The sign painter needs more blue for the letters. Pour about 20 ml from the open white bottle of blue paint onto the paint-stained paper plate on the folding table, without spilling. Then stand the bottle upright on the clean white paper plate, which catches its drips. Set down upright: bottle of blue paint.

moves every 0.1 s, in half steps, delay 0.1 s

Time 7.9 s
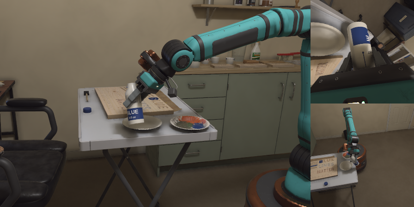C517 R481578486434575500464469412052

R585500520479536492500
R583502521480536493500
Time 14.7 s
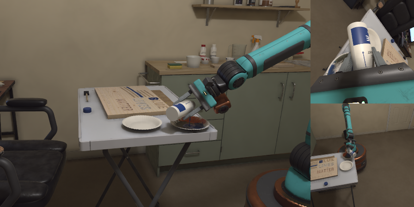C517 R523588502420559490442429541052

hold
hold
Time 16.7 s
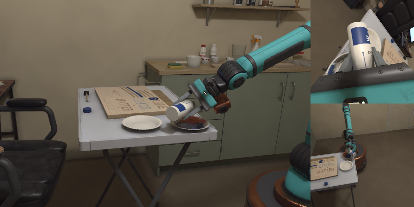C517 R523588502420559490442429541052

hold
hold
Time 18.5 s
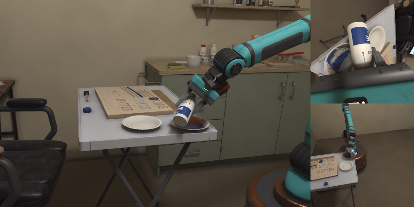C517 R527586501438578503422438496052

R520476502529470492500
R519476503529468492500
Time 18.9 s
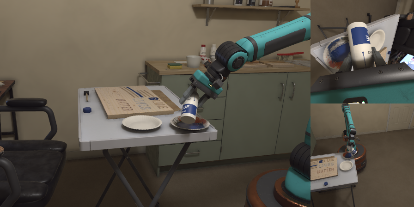C517 R530582501441581506422446468052

R508484508528468499500
R493486509528468499500
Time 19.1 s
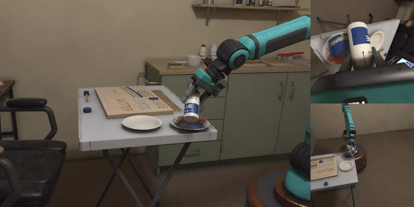C517 R531580502441581507426450456052

R478488509529468501500
R461490510527468502500
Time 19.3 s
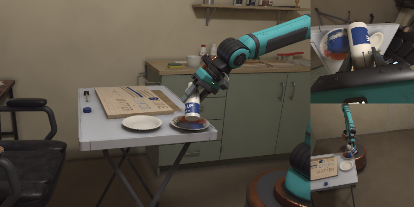C517 R530579503441580508431455444052

R448490511528468503500
R436492512528468505500
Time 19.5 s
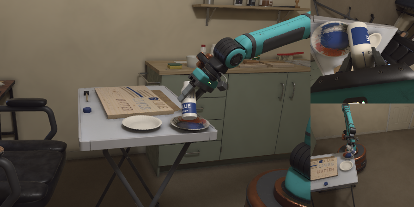C517 R526578503440579509437460433052

R427496512529468507500
R416498512528470510500
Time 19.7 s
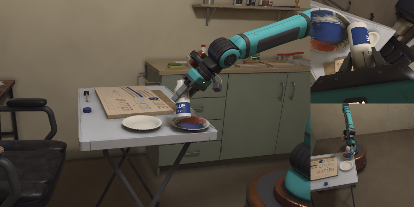C517 R520578505438578510446466423052

R410500513529470512500
R406504514528470514500
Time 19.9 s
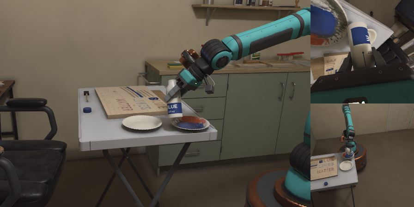C517 R512578506435575511454472415052

R402506516528470514500
R404508515529472516500
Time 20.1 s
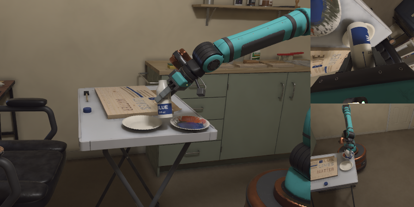C517 R503579507431571511464479409052

R410508514529474518500
R429508513525478518500
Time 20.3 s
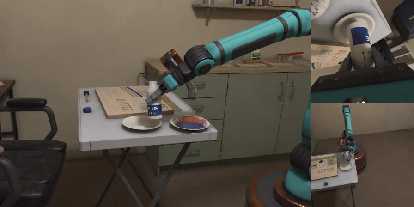C517 R493580508426567511474486405052

R451508512522482517500
R474506511517486514500
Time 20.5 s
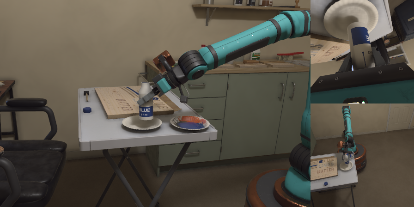C517 R487581509422562511481493402052

R490508507514490512500
R500504504
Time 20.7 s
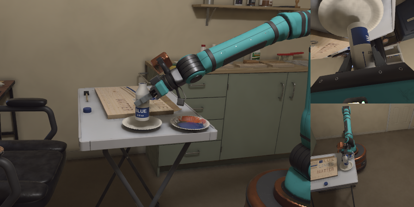C517 R484582510419558511486498401052

R501500502
hold
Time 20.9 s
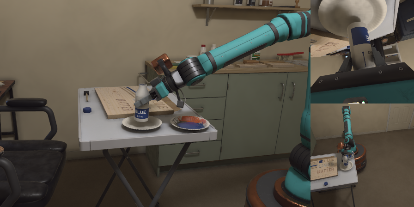C517 R484583510418556511487500401052

hold
hold
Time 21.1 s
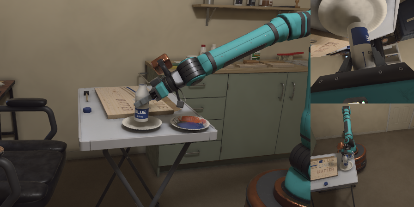C517 R484583511418556511487500401052

hold
hold
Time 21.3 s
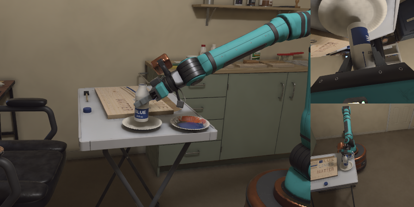C517 R484583511418556511487500401052

hold
hold
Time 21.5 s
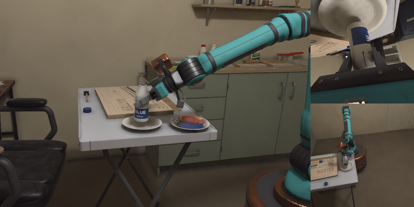C517 R484583511418556511487500401052

hold
hold
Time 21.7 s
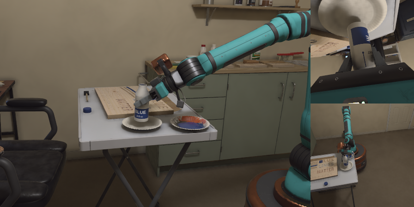C517 R484583511418556511487500401052

hold
hold
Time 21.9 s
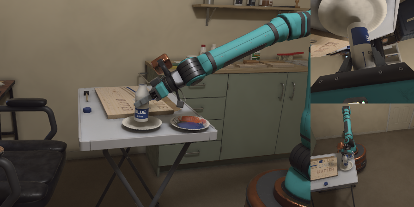C517 R484583511418556511487500401052

R503504501
R503512503
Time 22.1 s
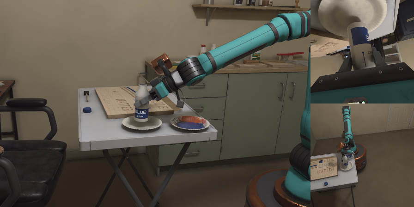C517 R484583511418556511487500401052

R502520504
R502522504
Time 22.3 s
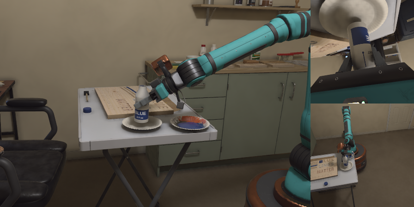C517 R484585511418556511487500401052

R501520502
R503514501
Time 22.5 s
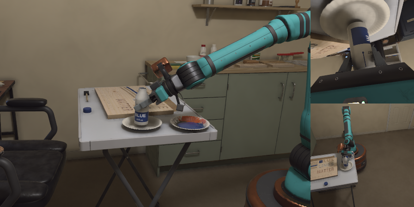C517 R484587511418556511487500401052

R502508499
R502504499
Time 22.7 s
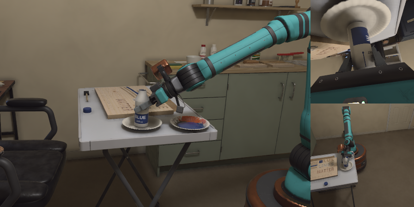C517 R484588511418556511487500401052

hold
hold
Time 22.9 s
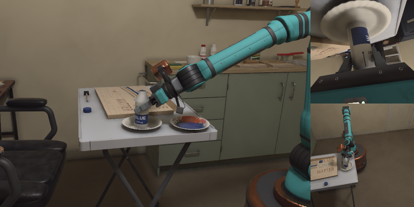C517 R484589511418556511487500401052

hold
R502496499
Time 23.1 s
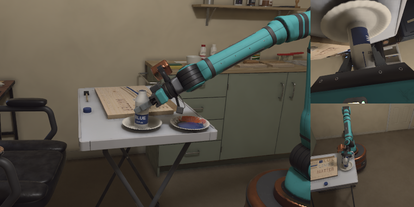C517 R484589511418556511487500401052

hold
hold
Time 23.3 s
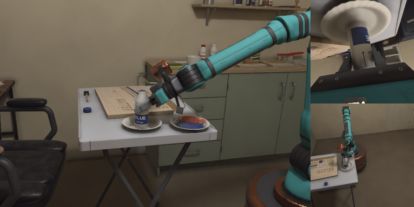C517 R484589511418556511487500401052

hold
R503498501500500500522
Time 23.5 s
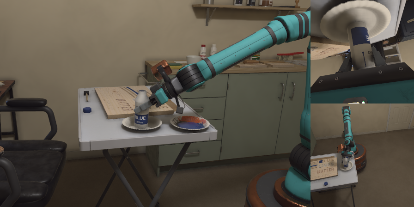C517 R484589511418556511487500401052

hold
hold
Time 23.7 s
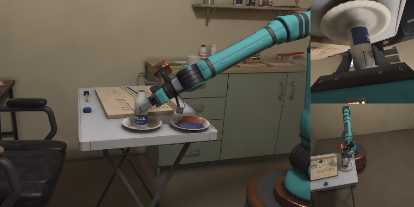C517 R484589511418556511487500401072

hold
R504496500500500500536
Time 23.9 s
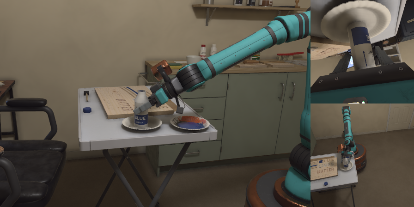C517 R484589511418556511487500401074

R517494499
R533490497
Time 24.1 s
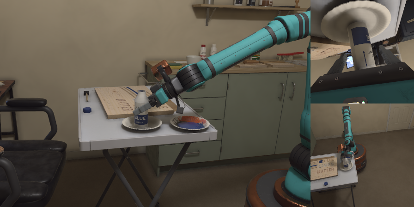C517 R484589511418556511487500401105

R553480492
R570468490
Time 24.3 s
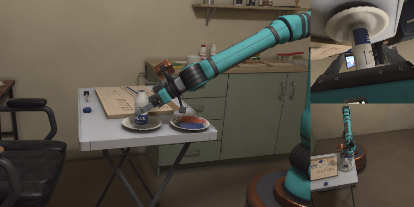C517 R488588511418556511487500401110

R582452489
R589440488
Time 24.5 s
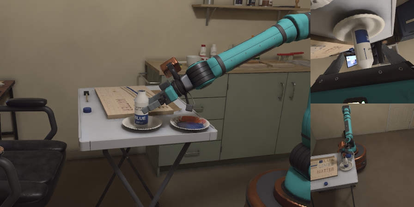C517 R494585510418556511487500401110

R587428489
R580426488
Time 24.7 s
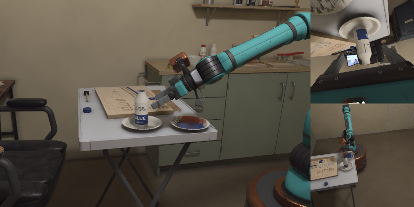C517 R503579509418556511487500401110

R565432490
R550442494
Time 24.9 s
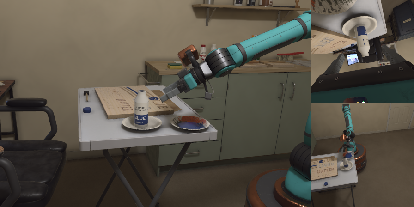C517 R510572508418556511487500401110

R535454496
R524466496
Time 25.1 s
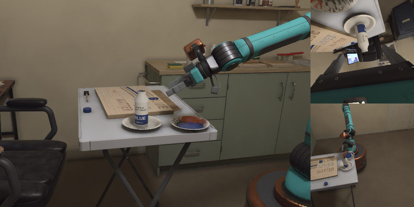C517 R514567507418556511487500401110

R514480498
hold
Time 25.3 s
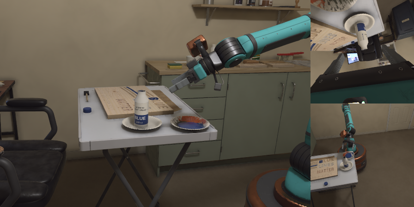C517 R516564507418556511487500401110

hold
hold
